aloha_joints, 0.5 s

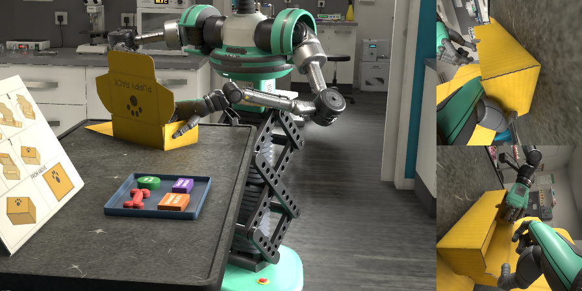R joints 78 59 -82 116 65 -26 -36, 534 -67 96, 69 12 -71, 0 99 16, 29, tips 16 17 107, 16 77 107, 6 44 74, -10 40 66, -21 39 59. L joints 30 40 -32 108 58 -41 -80, 576 107 43, 84 -4 -55, 6 100 1, 3, tips 15 -34 124, 21 -52 125, 5 -52 124, -13 -51 122, -28 -49 109. Torso joints 259. Base. Camera 2000 1317 484, -78 -57 -25, -59 81 2
[0.530, 0.707, -0.565, 1.894, 1.013, -0.719, -1.398, 0.03, 0.015, -0.034, 0.124, 0.021, -0.052, 0.125, 0.005, -0.052, 0.124, -0.013, -0.051, 0.122, -0.028, -0.049, 0.109, 1.353, 1.024, -1.431, 2.033, 1.133, -0.452, -0.629, 0.30, 0.016, 0.017, 0.107, 0.016, 0.077, 0.107, 0.006, 0.044, 0.074, -0.010, 0.040, 0.066, -0.021, 0.039, 0.059, 0.259, 0.000, 0.000, 0.000]

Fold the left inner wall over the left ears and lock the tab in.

[0.525, 0.706, -0.565, 1.889, 1.014, -0.705, -1.408, 0.00, 0.019, -0.067, 0.107, 0.019, -0.031, 0.115, 0.005, -0.044, 0.120, -0.012, -0.045, 0.119, -0.028, -0.049, 0.109, 1.373, 0.962, -1.382, 1.937, 1.667, -0.535, -0.791, 0.31, 0.016, 0.017, 0.106, 0.016, 0.077, 0.107, 0.006, 0.044, 0.074, -0.010, 0.041, 0.066, -0.022, 0.040, 0.059, 0.259, 0.000, 0.000, 0.000]
